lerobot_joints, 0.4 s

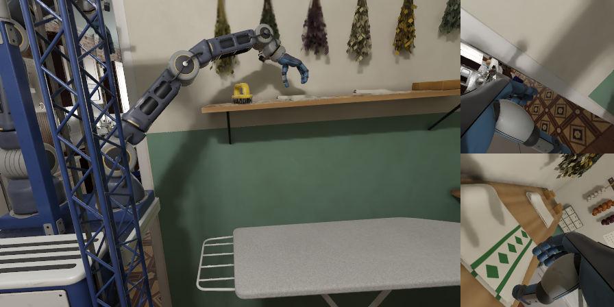R joints 58 40 -18 39 -1 58 16, 462 -775 1490, -1 -15 -99, 11 -98 15, 51, tips 12 7 104, 18 71 105, 4 71 105, -11 72 102. L joints -7 -5 23 63 -16 89 27, 523 -28 1675, 0 0 -100, -100 0 0, 81, tips 13 10 103, 18 -89 104, 3 -89 105, -11 -90 102. Torso joints 763. Camera -562 -507 1470, 97 1 -24, -1 -100 -7
{"right_j1.pos": 58.2, "right_j2.pos": 39.6, "right_j3.pos": -18.1, "right_j4.pos": 39.3, "right_j5.pos": -1.4, "right_j6.pos": 58.4, "right_j7.pos": 15.6, "right_grip.pos": 64, "right_thumb_x.pos": 12.2, "right_thumb_y.pos": 7.1, "right_thumb_z.pos": 104.0, "right_index_x.pos": 17.9, "right_index_y.pos": 71.2, "right_index_z.pos": 105.1, "right_middle_x.pos": 3.8, "right_middle_y.pos": 71.1, "right_middle_z.pos": 104.8, "right_ring_x.pos": -10.8, "right_ring_y.pos": 71.7, "right_ring_z.pos": 101.9, "left_j1.pos": -7.4, "left_j2.pos": -5.0, "left_j3.pos": 23.2, "left_j4.pos": 63.0, "left_j5.pos": -16.1, "left_j6.pos": 88.9, "left_j7.pos": 26.6, "left_grip.pos": 100, "left_thumb_x.pos": 12.6, "left_thumb_y.pos": 10.3, "left_thumb_z.pos": 103.3, "left_index_x.pos": 17.8, "left_index_y.pos": -89.0, "left_index_z.pos": 104.3, "left_middle_x.pos": 3.4, "left_middle_y.pos": -89.5, "left_middle_z.pos": 105.3, "left_ring_x.pos": -10.6, "left_ring_y.pos": -90.1, "left_ring_z.pos": 102.1, "t1.pos": 763.0}

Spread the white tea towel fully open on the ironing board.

{"right_j1.pos": 58.8, "right_j2.pos": 41.5, "right_j3.pos": -18.2, "right_j4.pos": 36.1, "right_j5.pos": -1.2, "right_j6.pos": 60.0, "right_j7.pos": 15.8, "right_grip.pos": 64, "right_thumb_x.pos": 12.2, "right_thumb_y.pos": 7.1, "right_thumb_z.pos": 104.0, "right_index_x.pos": 17.9, "right_index_y.pos": 71.4, "right_index_z.pos": 105.1, "right_middle_x.pos": 3.8, "right_middle_y.pos": 71.4, "right_middle_z.pos": 104.6, "right_ring_x.pos": -10.7, "right_ring_y.pos": 71.9, "right_ring_z.pos": 101.6, "left_j1.pos": -7.4, "left_j2.pos": -4.9, "left_j3.pos": 23.2, "left_j4.pos": 63.0, "left_j5.pos": -16.1, "left_j6.pos": 89.0, "left_j7.pos": 26.6, "left_grip.pos": 100, "left_thumb_x.pos": 12.6, "left_thumb_y.pos": 10.3, "left_thumb_z.pos": 103.3, "left_index_x.pos": 17.8, "left_index_y.pos": -89.0, "left_index_z.pos": 104.3, "left_middle_x.pos": 3.4, "left_middle_y.pos": -89.5, "left_middle_z.pos": 105.3, "left_ring_x.pos": -10.6, "left_ring_y.pos": -90.1, "left_ring_z.pos": 102.1, "t1.pos": 763.0}
